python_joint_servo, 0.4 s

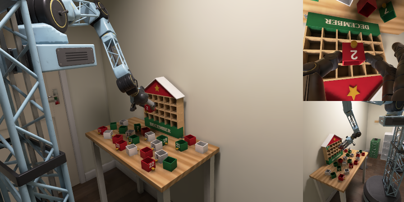R joints -30 75 -28 131 -8 -70 -48, 633 7 226, 73 8 -68, -1 99 11, 45, tips 0 -36 176, 30 95 176, 0 32 178, -30 95 177. Torso joints 853. Camera -294 -697 562, 78 57 -25, 57 -82 -7
arm.servo_j([-0.521, 1.314, -0.493, 2.289, -0.144, -1.222, -0.846])
arm.gripper.move(0.045)
arm.move_thumb(0.000, -0.036, 0.176)
arm.move_index(0.030, 0.095, 0.176)
arm.move_middle(0.000, 0.032, 0.178)
arm.move_ring(-0.030, 0.095, 0.177)
torso.move(0.853)

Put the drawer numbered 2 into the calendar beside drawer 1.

arm.servo_j([-0.636, 1.213, -0.468, 2.232, -0.070, -1.070, -0.868])
arm.gripper.move(0.030)
arm.move_thumb(0.000, -0.023, 0.173)
arm.move_middle(0.000, 0.014, 0.173)
arm.move_ring(-0.030, 0.094, 0.177)
